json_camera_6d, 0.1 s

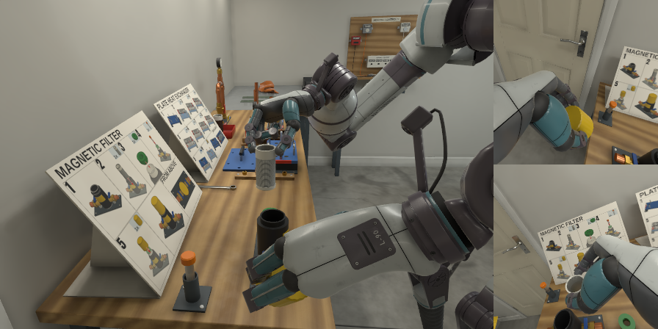R 43 -39 683, -25 85 -46, -94 -11 32, 23, tips 21 28 153, 22 88 155, 9 55 79. L 51 134 396, -26 50 83, 89 -20 41, 50, tips 22 -23 153, 30 -92 154, 6 -94 154. Base. Camera 457, -3 -92 -39
{"right": {"position": [0.043, -0.039, 0.683], "rotation": [-0.227, -0.516, -0.826, -0.940, -0.106, 0.325], "gripper": 0.023, "thumb": [0.021, 0.028, 0.153], "index": [0.022, 0.088, 0.155], "middle": [0.009, 0.055, 0.079]}, "left": {"position": [0.051, 0.134, 0.396], "rotation": [-0.369, -0.843, 0.390, 0.891, -0.202, 0.405], "gripper": 0.050, "thumb": [0.022, -0.023, 0.153], "index": [0.030, -0.092, 0.154], "middle": [0.006, -0.094, 0.154]}, "base": [0.000, 0.000, 0.000]}

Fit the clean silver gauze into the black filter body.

{"right": {"position": [0.048, -0.015, 0.632], "rotation": [-0.220, -0.515, -0.829, -0.945, -0.099, 0.312], "gripper": 0.008, "thumb": [0.022, 0.036, 0.152], "index": [0.023, 0.079, 0.153], "middle": [0.009, 0.055, 0.079]}, "left": {"position": [0.051, 0.134, 0.395], "rotation": [-0.369, -0.844, 0.390, 0.891, -0.202, 0.405], "gripper": 0.035, "thumb": [0.023, -0.041, 0.150], "index": [0.029, -0.081, 0.152], "middle": [0.007, -0.086, 0.152]}, "base": [0.000, 0.000, 0.000]}
